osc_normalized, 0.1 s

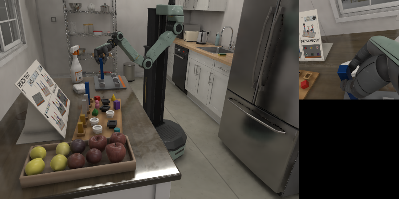R 73 -741 1103, 60 -38 -71, -57 -82 -5, 5, tips 20 39 148, 22 73 150, 8 54 76, -13 51 68. Base. Camera 1380 -1530 1462, -66 64 -39, 68 73 4

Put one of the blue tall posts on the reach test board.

[0.006, -0.001, -0.012, 0.000, 0.000, 0.000, 1.00, 0.000, 0.000, 0.000, 0.000, 0.000, 0.000, 0.000, 0.000, 0.000, 0.000, 0.000, 0.000, 0.000, 0.000, 0.000]
